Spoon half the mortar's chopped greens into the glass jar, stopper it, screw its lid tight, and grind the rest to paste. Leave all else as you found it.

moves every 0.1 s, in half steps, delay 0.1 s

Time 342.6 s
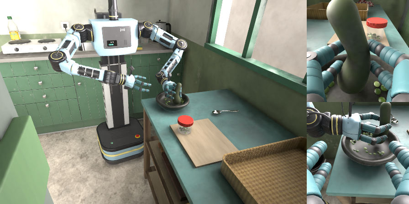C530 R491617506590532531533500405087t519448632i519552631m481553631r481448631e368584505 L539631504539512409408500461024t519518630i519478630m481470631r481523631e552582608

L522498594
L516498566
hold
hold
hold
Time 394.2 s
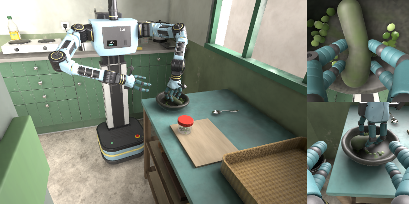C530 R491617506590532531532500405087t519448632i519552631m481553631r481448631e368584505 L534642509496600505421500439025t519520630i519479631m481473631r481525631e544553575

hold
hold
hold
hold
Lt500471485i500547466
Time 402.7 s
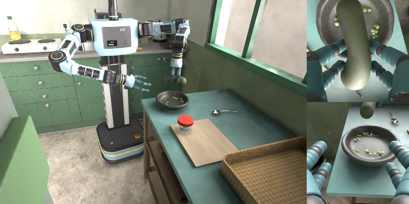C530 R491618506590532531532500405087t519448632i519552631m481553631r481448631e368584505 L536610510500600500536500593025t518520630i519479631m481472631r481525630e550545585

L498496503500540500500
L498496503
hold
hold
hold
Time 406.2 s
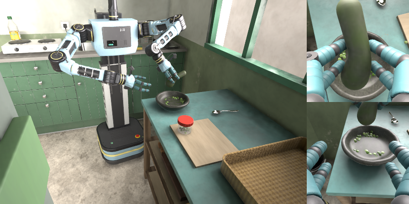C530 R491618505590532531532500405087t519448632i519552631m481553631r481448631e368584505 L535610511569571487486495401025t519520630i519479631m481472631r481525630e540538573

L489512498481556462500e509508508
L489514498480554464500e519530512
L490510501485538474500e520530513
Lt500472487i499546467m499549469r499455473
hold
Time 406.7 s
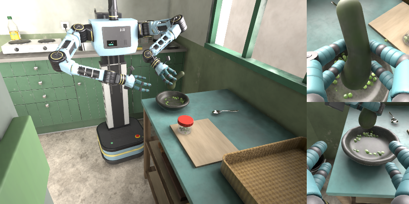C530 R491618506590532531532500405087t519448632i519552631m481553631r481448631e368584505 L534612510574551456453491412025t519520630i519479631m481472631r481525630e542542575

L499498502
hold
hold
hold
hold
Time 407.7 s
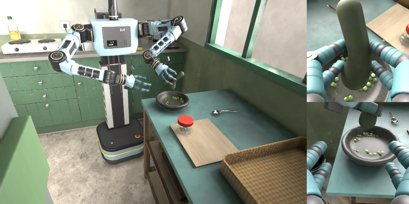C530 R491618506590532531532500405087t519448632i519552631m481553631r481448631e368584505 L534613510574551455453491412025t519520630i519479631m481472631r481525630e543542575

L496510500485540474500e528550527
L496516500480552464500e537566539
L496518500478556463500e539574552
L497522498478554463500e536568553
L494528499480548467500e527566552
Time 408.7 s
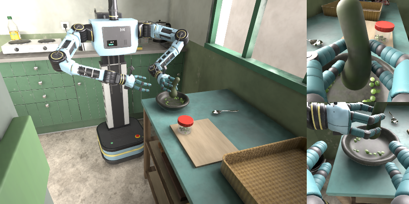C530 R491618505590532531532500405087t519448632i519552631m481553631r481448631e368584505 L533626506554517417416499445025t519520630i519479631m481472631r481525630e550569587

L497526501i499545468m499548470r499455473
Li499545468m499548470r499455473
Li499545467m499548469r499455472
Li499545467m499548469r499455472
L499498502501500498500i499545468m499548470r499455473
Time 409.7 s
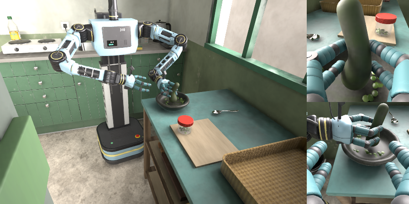C530 R491618506590532531532500405087t519448632i519552631m481553631r481448631e368584505 L533631506553517417416500446025t519520630i519479630m481473631r481525630e550572587

Li499545468m499548470r499455473
L497496501i499545468m499548470r499455473
Li499545468m499548470r499455473
Li499545468m499548469r499455472
Li499545468m499548469r499455472
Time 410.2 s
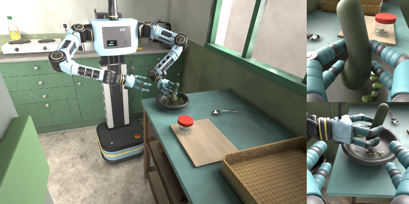C530 R491618506590532531532500405087t519448632i519552631m481553631r481448631e368584505 L533631505553517417416500446025t519520630i519479630m481473631r481525630e550572587

Li499545467m499548469r499455472
Li499545467m499548469r498455472
Li499545468m499548469r498455472
Li499545468m499548469r498455472
Li499545468m499548469r498455472
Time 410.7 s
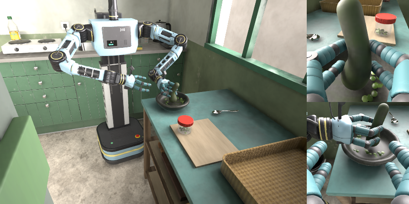C530 R491618506590532531532500405087t519448632i519552631m481553631r481448631e368584505 L533631505553518417416500446025t519520630i519479630m481473631r481525630e550572587

Li499545467m499548469r498455472
Li499545467m498548469r498455472
Li499545468m498548469r498455472
Li499545468m498548469r498455472
Li499545467m498548469r498455472
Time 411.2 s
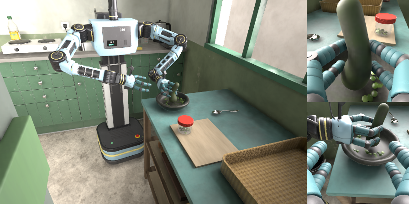C530 R491618506590532531532500405087t519448632i519552631m481553631r481448631e368584505 L533631506553518417416500446025t519520630i519479630m481473631r481525630e550572587

Li499545467m498548469r498455472
Lt501472487i498545468m498548469r498455472
Li498545468m498548469r498455472
Li498545467m498548469r498455472
Li498545467m498548469r498455472
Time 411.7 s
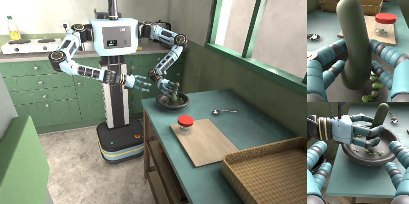C530 R491618506590532531532500405087t519448632i519552631m481553631r481448631e368584505 L533631506553518417416500446025t520520630i519479630m481473631r481525630e550572587

Li498545467m498548469r498454472
Lt499473487i499545467m498548469r498454472
Li499545467m498548469r498454472
Li499545468m498548469r498455472
Li499545468m498548469r498455472
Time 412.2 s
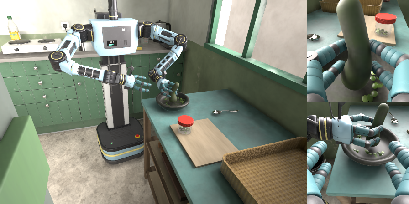C530 R491618506590532531532500405087t519448632i519552631m481553631r481448631e368584505 L533631506553518417416500446025t519520630i519480630m481473631r481525630e550572587

Li499545468m498548469r498455472
Li499545468m498548469r498455472
Li499545468m498548469r498455472
Li499545468m498548469r498455472
Li498545468m498548469r498455472
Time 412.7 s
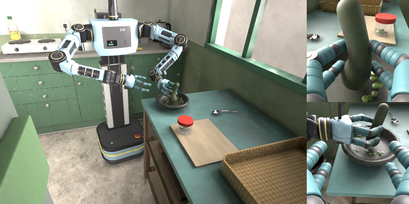C530 R491618506590532531532500405087t519448632i519552631m481553631r481448631e368584505 L533631506553518417416500446025t519520630i519480630m481473631r481525630e550572587

Li498545468m498548469r498455472
Li498545468m498548469r498455472
Li498545468m498548469r498455472
Li498545468m498548469r498455472
Li498545468m498548469r498455472
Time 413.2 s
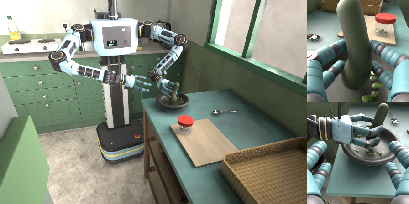C530 R491618506590532531532500405087t519448632i519552631m481553631r481448631e368584505 L533631506553518417416500446025t519520630i519480630m481473631r481525630e550572587

Li498545468m498548469r498455472
Li498545468m498548469r498455472
Li498545468m498548469r498455472
Li498545468m498548469r498455472
Li498545468m498548469r498455472
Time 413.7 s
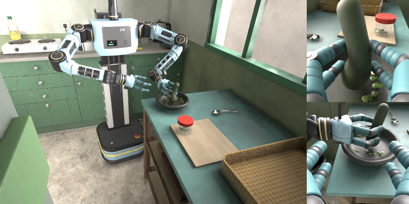C530 R491618506590532531532500405087t519448632i519552631m481553631r481448631e368584505 L533631506553518417416500446025t519520630i519480630m481473631r481525630e550572587

Li498545468m498548469r498455472
Li498545468m498548469r498455472
Li498545468m498548469r498455472
L499502502i498545468m498548469r498455472
L499506502i498545468m498548469r498455472
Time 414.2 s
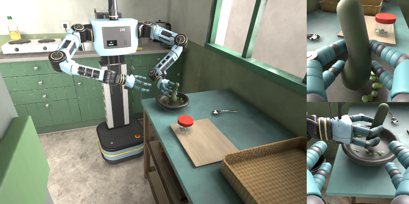C530 R491618506590532531532500405087t519448632i519552631m481553631r481448631e368584505 L533631505553517417416500446025t519520630i519480630m481473631r481525630e550572587

L499508502i498545468m498548469r498455472
L499508502i498545468m498548469r498455472
L499508502i498545468m498548469r498455472
L501508503i498545468m498548469r498455472
L502508501i498545468m498548469r498455472
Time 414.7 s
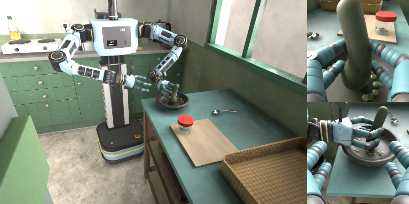C530 R491618506590532531532500405087t519448632i519552631m481553631r481448631e368584505 L533634505553517417416500446025t519520630i519480630m481473631r481525630e549573586

L502508501i498545468m498548469r498455472
L499496502i498545468m498548469r498455472
Lt500473488i498545468m498548469r498455472
Li498545468m498548469r498455472
Li498545468m498548469r498455472
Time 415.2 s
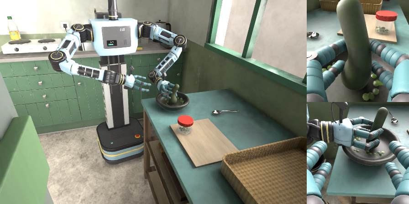C530 R491618505590532531532500405087t519448632i519552631m481553631r481448631e368584505 L533634505553518417416500446025t519520630i519480630m481473631r481525630e549573586

Li498545468m498548469r498454472
Li498545468m498548469r498454472
Li498545468m498548469r498454472
L503498507i498545468m498548469r498454472
L515498521i498545468m498548469r498454472
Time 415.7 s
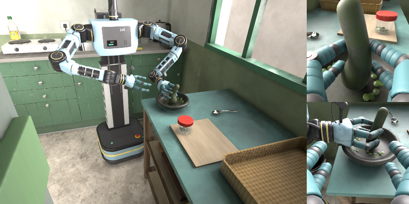C530 R491618506590532531532500405087t519448632i519552631m481553631r481448631e368584505 L534634505553518417416500446025t519520630i519480630m481473631r481525630e549573587

L517500534i498545468m498548469r498454472
L499500544i498545468m498548469r498454472
L474500538i498545468m498548469r498454472
L453500518i498545468m498548469r498454472
L447500491i498545468m498548469r498454472
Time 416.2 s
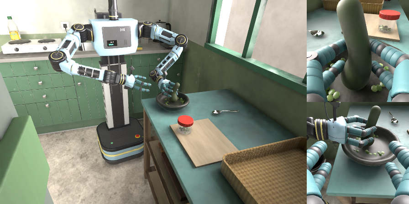C530 R491617506590532531532500405087t519448632i519552631m481553631r481448631e368584505 L533634512553517417416500446025t519520630i519480630m481473631r481525630e550574590

L455500466i498545468m498548469r498455472
L475500449i498545468m498548469r498455472
L500500443i498545468m498548469r498455472
L521498450499500502500i498545468m498548469r498455472
L543498461i498545468m498548469r498454472
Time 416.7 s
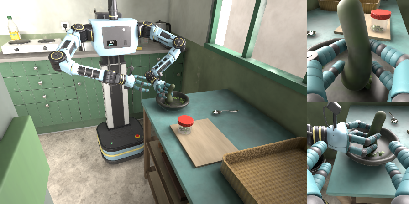C530 R491617506590532531532500405087t519448632i519552631m481553631r481448631e368584505 L527634504554517418416501446025t519520630i519480630m481473631r481525630e546576583

L548498475i498545468m498548469r498454472
L537498490i498545468m498548469r498454471
Li498545468m498548469r498454471
Li498545468m498548469r498454471
Li498545468m498548469r498454471
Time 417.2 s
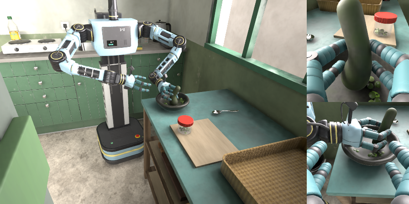C530 R491618506590532531532500405087t519448632i519552631m481553631r481448631e368584505 L534634500554518417416500446025t519520630i519480630m481473631r481526630e548574584

Li498545468m498548469r498454471
Li498545468m498548469r498454471
Li498545468m498548469r498454471
Li498545468m498548469r498454471
Li498545468m498548469r498454471
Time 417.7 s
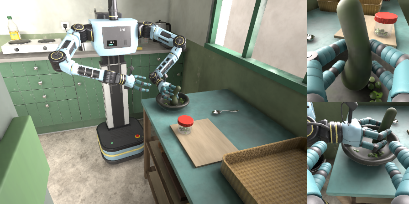C530 R491617506590532531532500405087t519448632i519552631m481553631r481448631e368584505 L535634500554518417416500446025t519520630i519480630m481473631r481526630e548574584

Li498545468m498548469r498454471
Li498545468m498548469r498454471
Li498545468m498548469r498454471
Li498545468m498548469r498454471
Li498545468m498548469r498454471
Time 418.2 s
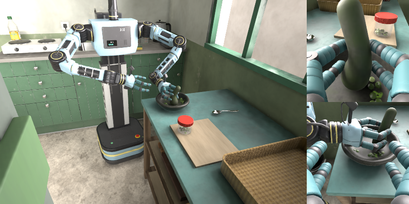C530 R491617506590532531532500405087t519448632i519552631m481553631r481448631e368584505 L535634500554518417416500446025t519520630i519480630m481473631r481526630e548574584

Li498545468m498548469r498454471
Li498545468m498548469r498454471
L507500504i498545468m498548469r498454471
L529500518i498545468m498548469r498454471
L550500538i498545468m498548469r498454471
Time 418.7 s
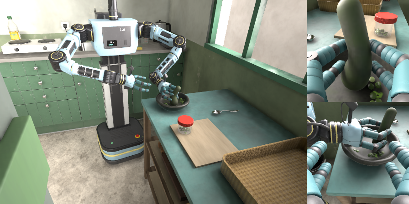C530 R491617505590532531532500405087t519448632i519552631m481553631r481448631e368584505 L536634500554517417416499446025t519520630i519480630m481473631r481526630e548574586

L546502563i498545468m498548469r498454471
L525502581i498545468m498548469r498454471
L488502584i498545468m498548469r498454471
L457502574i498545468m498548469r498454471
L430502549i498545468m498548469r498454471
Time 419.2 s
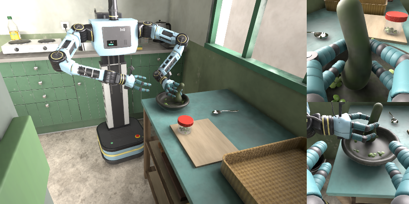C530 R491617506590532531533500405087t519448632i519552631m481553631r481448631e368584505 L540634514553517417416500446025t519520630i519480630m481473631r481526630e553573596

L415502520i498545468m498548469r498454471
L411502488i498545468m498548469r498454471
L419502460i498545468m498548469r498454471
L439502434i498545468m498548469r498454471
L464502417i498545468m498548469r498454471
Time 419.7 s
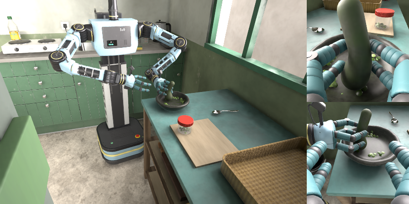C530 R491617506590532531532500405087t519448632i519552631m481553631r481448631e368584505 L524634512554517418416500445025t519521630i519480630m481473631r481525630e547579587

L495502412i498544468m498548469r498454471
L524502416i498544468m498548469r498454471
L551502428i498545468m498548469r498454471
L572502448i498544468m498548469r498454471
L587502476t500472487i498544468m498547469r498454471
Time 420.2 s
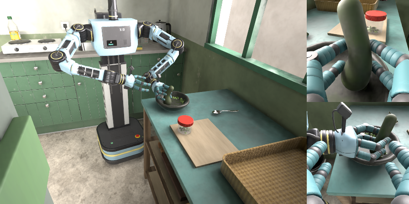C530 R490617506590532531532500405087t519448632i519552631m481553631r481448631e368584505 L527634497554518418416500445025t519521630i519480630m481473630r481526630e545578581

L591502504i498544469m498547470r498454471
L586502536i498544469m498547470r498454471
L574502559i498544469m498547470r498453471
L551502578i498544469m498547470r498453471
L527502589i498544469m498547470r498453471
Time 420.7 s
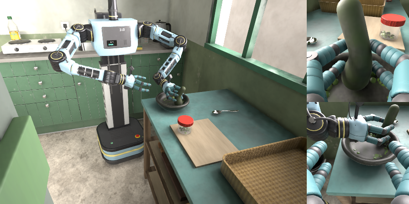C530 R491618505590532531532500405087t519448632i519552631m481553631r481448631e368584505 L544634501553517417416499446025t519521630i519480630m481473630r481526630e552574593

L497502592i498544469m498547470r498453471
L471502590i498544469m498547470r498453471
L446502577i498544469m498547470r498453471
L427502558i498544469m498547470r498453471
L413502531i498544469m498547470r498454471
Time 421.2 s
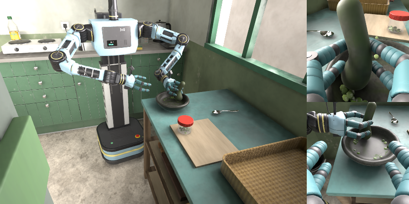C530 R491617506590532531533500405087t519448632i519552631m481553631r481448631e368584505 L541634519554517417416500446025t519521630i519480630m481473630r481526630e554574602

L405502505i498544469m498547470r498454471
L408502478i498544469m498547470r498454471
L417502456i498544469m498547470r498454471
L435502434i498544469m498547470r498454471
L453502420i498544469m498547470r498454471
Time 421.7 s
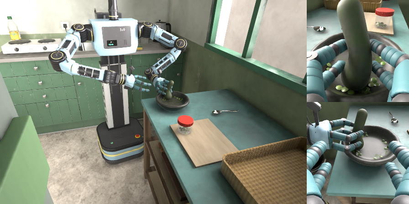C530 R491617506590532531532500405087t519448632i519552631m481553631r481448631e368584505 L524634516554517418416501445025t519521630i519480630m481473630r481526630e548581590

L480502410i498544469m498547470r498454471
L506502410i498544469m498547470r498454471
L534502418i498544469m498547470r498454471
L557502430i498544469m498547470r498454471
L577502451i498544469m498547470r498454471
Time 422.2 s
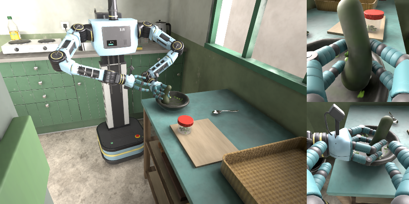C530 R490617506590532531532500405087t519448632i519552631m481553631r481448631e368584505 L523634499554517418416500445025t519521630i519480630m481473630r481526630e544582582

L582502473i498544469m498547470r498454471
L563502489i498544469m498547470r498454471
Li498544469m498547470r498453471
Li498544469m498547470r498453471
Li498544469m498547470r498453471
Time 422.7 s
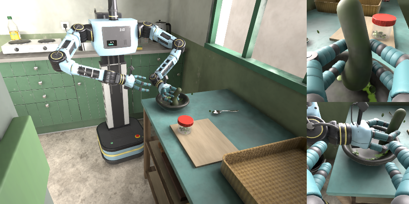C530 R490617506590532531532500405087t519448632i519552631m481553631r481448631e368584505 L535634493553518417416499446025t519521630i519480630m481473630r481526630e547579585

Li498544469m498547470r498453471
Li498544469m498547470r498453471
Li498544469m498547470r498453471
Li498544469m498547470r498453471
Li498544469m498547471r498453471
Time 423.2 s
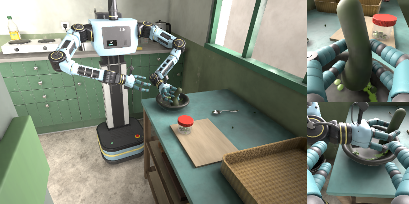C530 R490617506590532531532500405087t519448632i519552631m481553631r481448631e368584505 L535634493553518417416499446025t519521630i519480630m481473630r481526630e547579585

Li498544469m498547471r498453471
Li498544469m498547471r498453471
Li498544469m498547471r498453471
Li498544469m498547471r498453471
Li498544469m498547471r498453471
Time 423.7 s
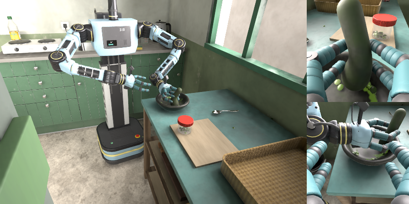C530 R490617506590532531532500405087t519448632i519552631m481553631r481448631e368584505 L535634493553518417416499446025t519521630i519480630m481473630r481526630e547579585

Li498544469m498547471r498453471
Li498544469m498547471r498453471
Li498544469m498547471r498453471
Li498544469m498547471r498453471
Li498544469m498547471r498453471
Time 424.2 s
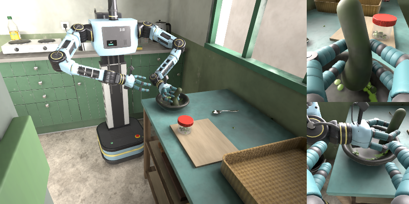C530 R490617506590532531532500405087t519448632i519552631m481553631r481448631e368584505 L535634493553518417416499446025t519521630i519480630m481473630r481526630e547579585

Li498544469m498547471r498453471
Li498544469m498547471r498453471
Li498544469m498547471r498453471
Li498544469m498547471r498453471
Li498544469m498547471r498453471
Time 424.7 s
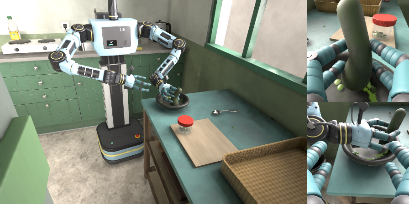C530 R490617506590532531532500405087t519448632i519552631m481553631r481448631e368584505 L535634493553518417416499446025t519521630i519480630m481473630r481526630e547579585

Li498544469m498547471r498453471
Li498544469m498547471r498453471
Li498544469m498547471r498453471
Li498544469m498547471r498453471
Li498544470m498547471r498453471
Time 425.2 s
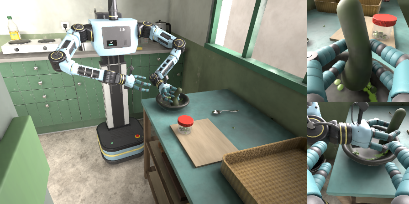C530 R490617506590532531532500405087t519448632i519552631m481553631r481448631e368584505 L535634493553518417416499446025t519521630i519480630m481473630r481526630e547579585

Li498544470m498547471r498453471
Li498544470m498547471r498453471
Li498544469m498547471r498453471
Li498544470m498547471r498453471
Li498544470m498547471r498453471
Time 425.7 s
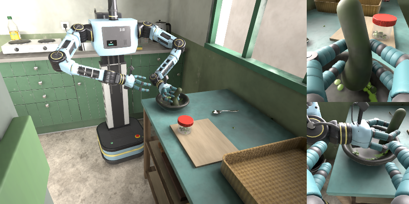C530 R490617506590532531532500405087t519448632i519552631m481553631r481448631e368584505 L535634493553518417416499446025t519521630i519480630m481473630r481526630e547579585

L515502507i498544470m498547471r498453471
L543502522i498544470m498547471r498453471
L565504543i498544469m498547471r498453470
L569504568i498544469m498547471r498453470
L553504586i498544470m498547471r498453471
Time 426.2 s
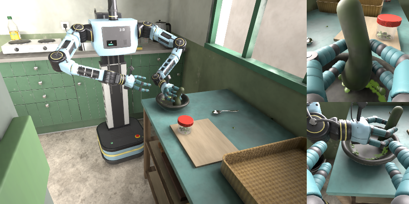C530 R490617505590532531532500405087t519448632i519552631m481553631r481448631e368584505 L544634499553517417416499446025t519521630i519480630m481473630r481526630e551577593

L524504599i498544470m498547471r498453471
L493504599i498544470m498547471r498453471
L462504592i498544469m498547471r498453470
L437504576i498544469m498547471r498453470
L414504553i498544470m498547471r498453471
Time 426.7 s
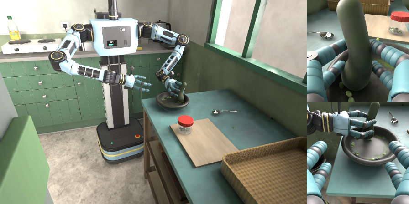C530 R491617506590532531533500405087t519448632i519552631m481553631r481448631e368584505 L544634517554517417416500446025t519521630i519480630m481473630r481526630e554576605

L401506524i498544470m498547471r498453471
L399504492i498544470m498547471r498453471
L405504463i498544470m498547471r498454471
L419504436i498544470m498547471r498454471
L443504418i498544470m498547471r498454471
